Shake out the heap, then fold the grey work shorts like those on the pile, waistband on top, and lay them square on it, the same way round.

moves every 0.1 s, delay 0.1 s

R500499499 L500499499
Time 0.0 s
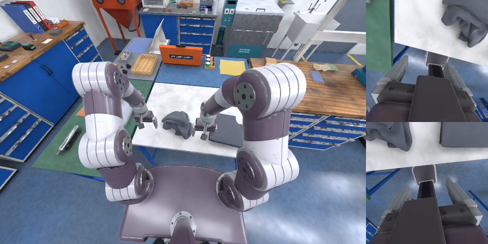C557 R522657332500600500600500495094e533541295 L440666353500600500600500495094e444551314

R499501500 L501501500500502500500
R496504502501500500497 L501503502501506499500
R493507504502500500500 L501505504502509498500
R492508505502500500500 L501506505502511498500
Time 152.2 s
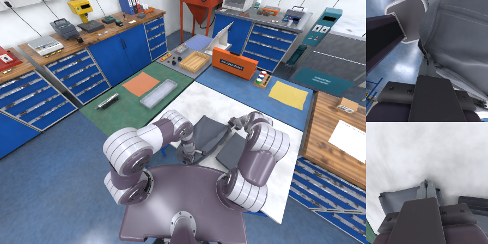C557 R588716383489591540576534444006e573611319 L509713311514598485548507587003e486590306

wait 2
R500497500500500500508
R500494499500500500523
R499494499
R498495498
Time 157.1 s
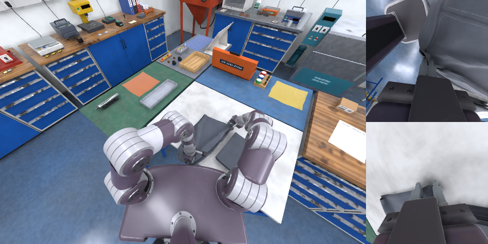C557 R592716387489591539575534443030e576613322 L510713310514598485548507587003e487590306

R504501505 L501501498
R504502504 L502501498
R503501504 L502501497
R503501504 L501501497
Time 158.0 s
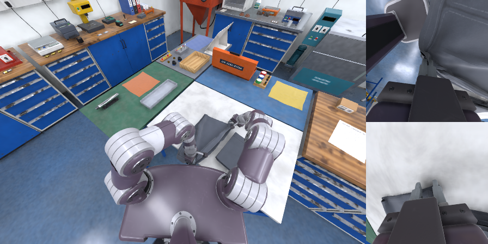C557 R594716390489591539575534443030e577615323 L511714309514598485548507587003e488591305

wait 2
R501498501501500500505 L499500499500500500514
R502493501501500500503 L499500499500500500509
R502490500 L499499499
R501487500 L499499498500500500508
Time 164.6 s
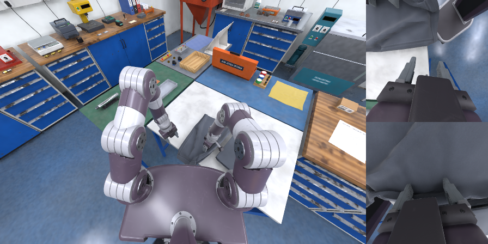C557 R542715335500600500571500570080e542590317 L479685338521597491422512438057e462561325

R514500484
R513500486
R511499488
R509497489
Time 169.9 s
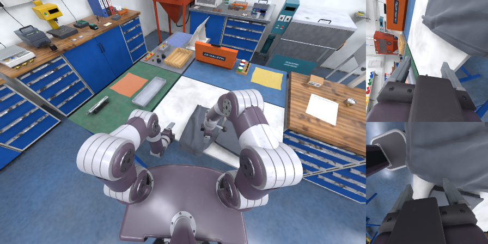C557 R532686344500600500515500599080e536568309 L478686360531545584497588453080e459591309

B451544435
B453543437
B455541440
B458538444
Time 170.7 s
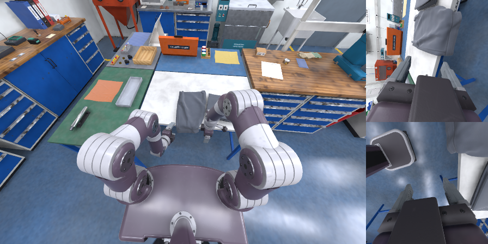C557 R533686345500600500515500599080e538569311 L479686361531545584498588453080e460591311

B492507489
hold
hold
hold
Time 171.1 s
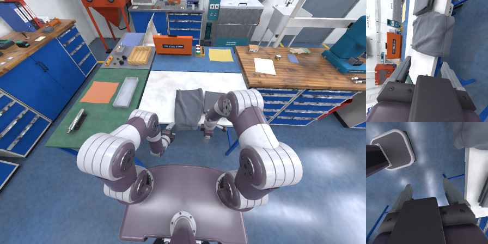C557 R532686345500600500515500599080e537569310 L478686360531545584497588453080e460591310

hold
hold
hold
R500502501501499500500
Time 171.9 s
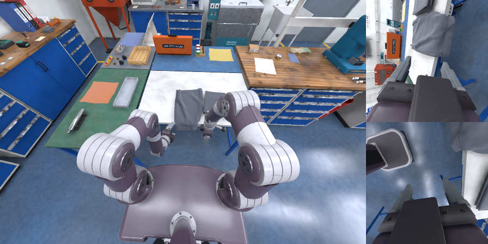C557 R532692349499600506509494599080e537575313 L478686360531545584497588453080e460591309

R501541523516488500500e500533521
R502545524518486499500
R503547521520484498500
R502545518524485497500
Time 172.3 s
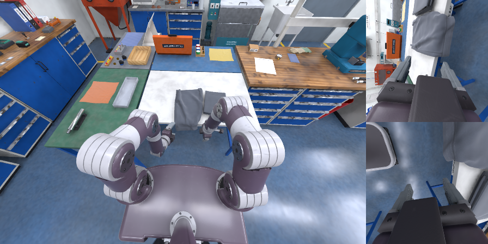C557 R533711359497596529489471595080e538593321 L478686360531545584497588453080e460591309

R498539516527488497500
R495530513529491498500
R491520511531494501500
R487506509532498505500
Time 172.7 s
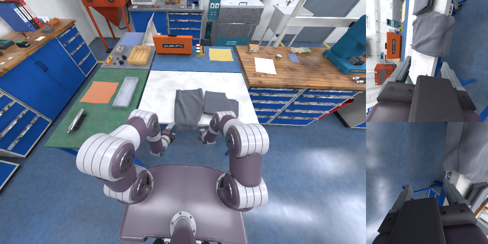C557 R532728367492578563473438574080e537617320 L478686360531545584497588453080e459591309

R483494505532500509500
R483486498530501511500
R485481491528500512500
R488479485526499512500
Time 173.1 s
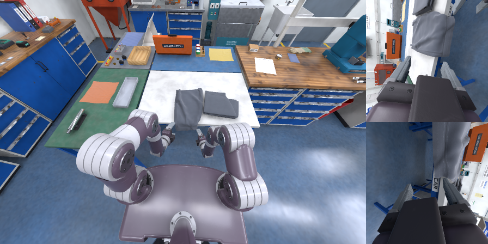C557 R525725368485541590483409539080e534634313 L478686360531545584497588453080e460591309

R492479481522499511500e497528487 Le500500501
R494481481518499509500
R496485484514498507500
R498489488510499504500
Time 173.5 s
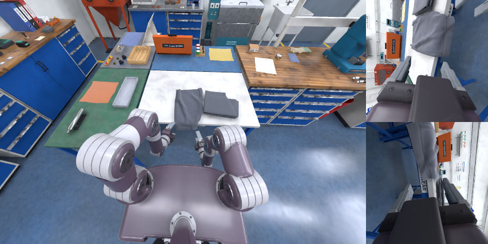C557 R522716361479511597497401510080e533642308 L478685360531545584497588453080e460590310

R499494493505500502500
hold
hold
R500499499501500500500
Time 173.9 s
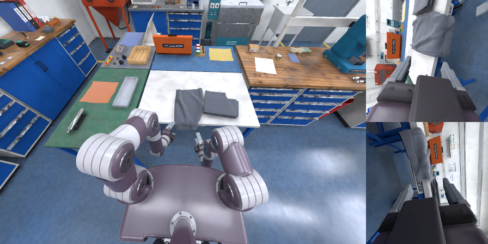C557 R521714359479504598500400504080e533644307 L478685360531545584497588453080e460590310

hold
R500500500500499500505 L501502500501500500505
R499501502 L501508501504500500500
R498502503500500500500 L502515503506500500500
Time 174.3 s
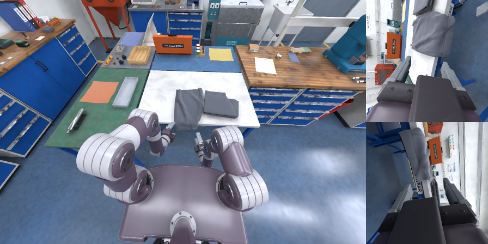C557 R521714359478504598500400504085e533644307 L478686360531545584497589454085e460591310

R497503504 L503519504507500500500
R497503505 L503522505508500499500
R498504505 L503525505509499499500
R497505505501500500503 L504526504510499500504
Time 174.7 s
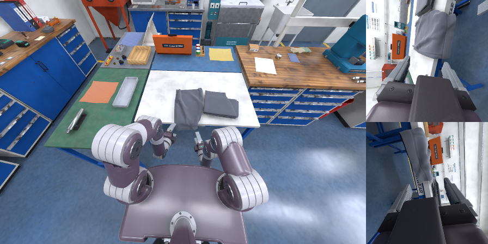C557 R520716361478504598500400504085e532645307 L480694363531535588498593463085e461605312

R497504506 L504527504511500500500
R497504505500500500503 L504528505510500500500
R496504505 L503528505510500500500
R496504505 L503526505510500500504
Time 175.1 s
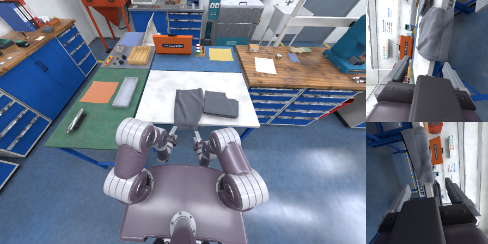C557 R519718364478503598500400503091e531649307 L482708366531519593499598481089e463631311

R497504505 L503523504508499500500
R498504504500500500503 L503521503507499500500
R499502504 L503519502506500500500
R499502502 L502513501504500500500
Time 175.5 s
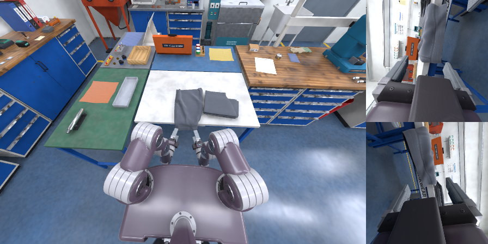C557 R518720367478503598500400503094e531650307 L483717368530507595500600493093e464645309

R499500501 L500506500502500500500
hold
hold
R505500503500500500495
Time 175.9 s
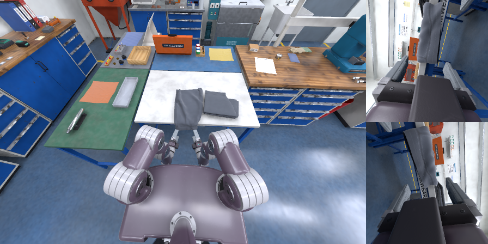C557 R517721368478503598500400503094e531651307 L483721369530503595500600497093e463651308

R510500508500500500486
R512500510
R513501511500500500491
R512501513
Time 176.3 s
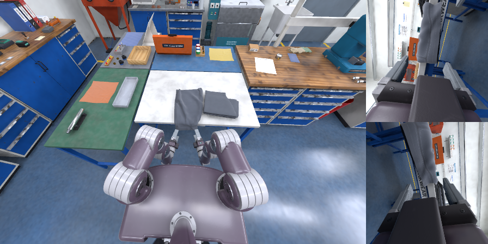C557 R521721371478503598500400503080e534651309 L483721369530503595500600497093e463651308

R509500515500500500494
R505500515
R502500514500500500497
R500499514
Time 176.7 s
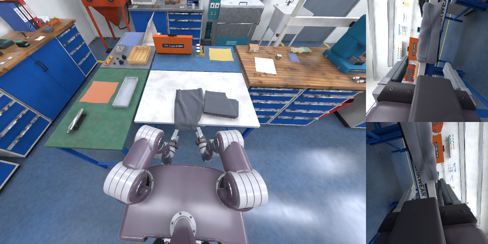C557 R525722378478503598500400503062e539653311 L483721369530503595500600497093e463651308

R499499514
R500499511
R500499509
hold
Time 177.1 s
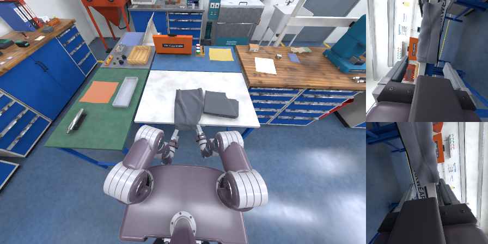C557 R525722384478502598500400503062e539654312 L483721369530503595500600497093e463651308

R499500500499500500503
hold
R500499499500500500495
hold
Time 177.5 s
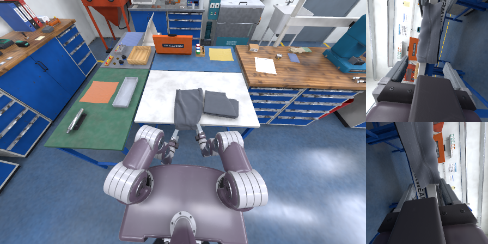C557 R524722385478503598501400503065e539654313 L483721369530503595500600497093e463651308

hold
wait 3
R500498499500500500488
R500496498500500500476
R500495498
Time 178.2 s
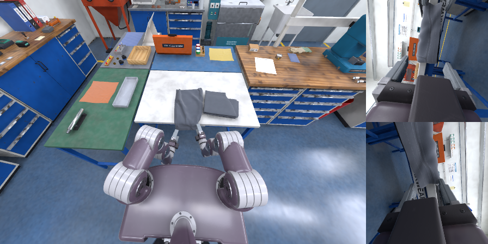C557 R525722385478503598501400503049e539653313 L483721369530503595500600497093e463651308

R500495498501500500490
R500496498501500500490
R500496498500500500490
R500495498500500500490
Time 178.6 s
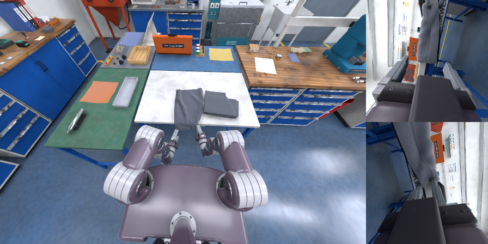C557 R525720384478503598500400503026e539652313 L483721369530503595500600497093e463651308

R499495498500500500492
R499496498500500500492
R500496498500500500495
hold
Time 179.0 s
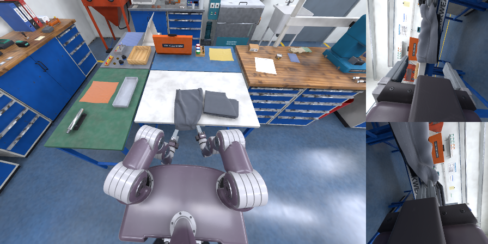C557 R525719384478503598500400503003e539649313 L483721369530503595500600497093e463651308

hold
R497499499
R494499499
R492498500
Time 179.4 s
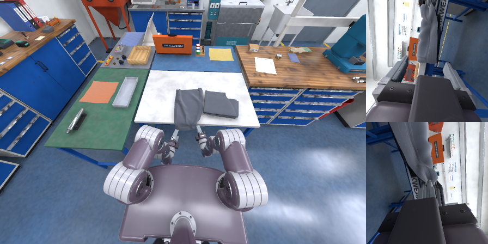C557 R524718384478503598500400503003e538649313 L483721369530503595500600497093e463651308

R491498500
R490498500
R490499499
R491499499
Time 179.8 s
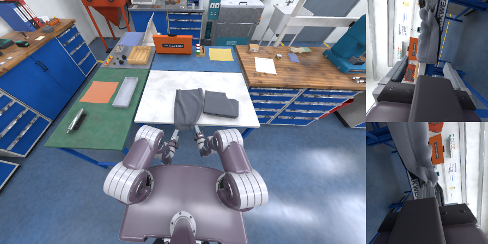C557 R520718384478503598500400503003e534649313 L483721369530503595500600497093e463651308

R494498500
R496498500
hold
hold
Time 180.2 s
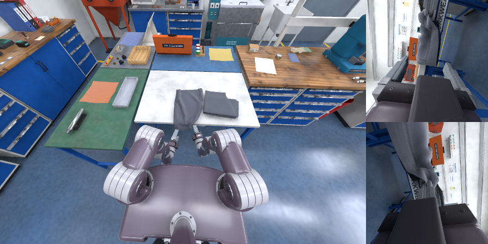C557 R518718384478503598500400503003e533649313 L483721369530503595500600497093e463651308

hold
R500499499501500500514
R500498499501500500515
R500498498500500500500
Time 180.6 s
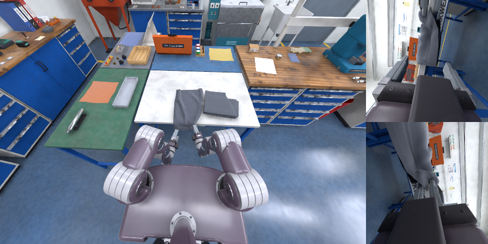C557 R518718384478503598500400503018e533649313 L483721369530503595500600497093e463651308

R500498497500500500512
R500499494
R500500491500500500512
R501501486
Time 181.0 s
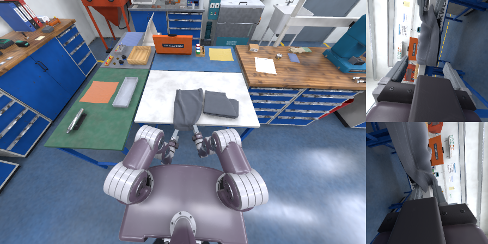C557 R518718382478503598500400503041e533649313 L483721369530503595500600497093e463651308

R501501482500500500512
R500501482
R499501484500500500519
R498503487
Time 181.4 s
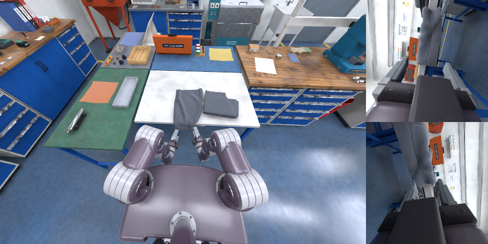C557 R518719374478503598500400504073e532648311 L483721369530503595500600497093e463651308

R498504491501500500521
R496505494
R495505495
R496503497
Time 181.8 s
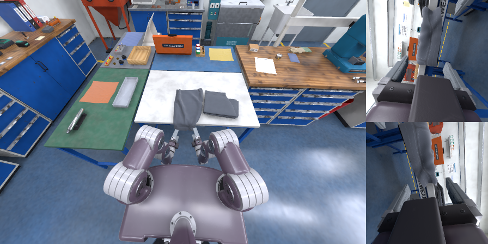C557 R516721371478503598500400503094e530651309 L483721369530503595500600497093e463651308

hold
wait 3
L500498499
R500498499
Re500499503 Le502500503
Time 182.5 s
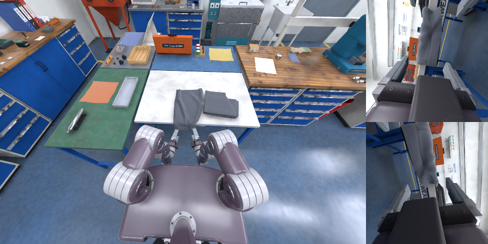C557 R516721371478503598500400503094e530652308 L483721369530503595500600497093e463650308

hold
R500499500
hold
R500499499
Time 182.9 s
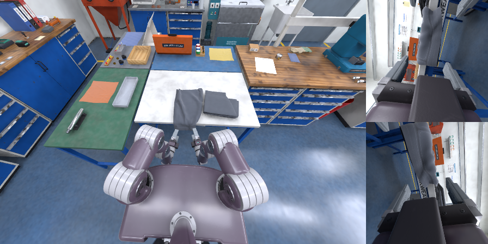C557 R516721371478503598500400503094e530651309 L483720369530503595500600497093e464650309

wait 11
R500500499 L500500499
R500505499e500506500 L500505499e500506500
R500513499e500514500 L500513499e500514500
R500520499e500521500 L500520499e500521500
R500522500e500524500 L500523499e500524500
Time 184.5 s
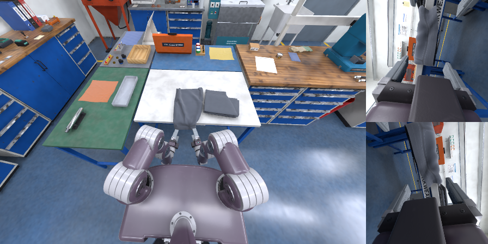C557 R516721371478503598500400503094e530650309 L483721369530503595500600497093e464649309

R500522500e500523500 L500522499e500523500
R500517499e500518501 L500517500e500518501
R500509499e500510501 L500509500e500510501
hold
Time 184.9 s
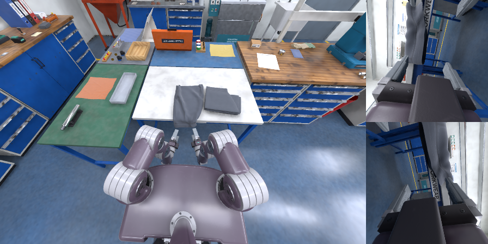C557 R516721371478503598500400503094e530651309 L483721369530503595500600497093e464650309

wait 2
R500500499 L500500499
hold
R499497499501500500500 L500498499501500500500
R498492499502500500500 L499494500502500500500
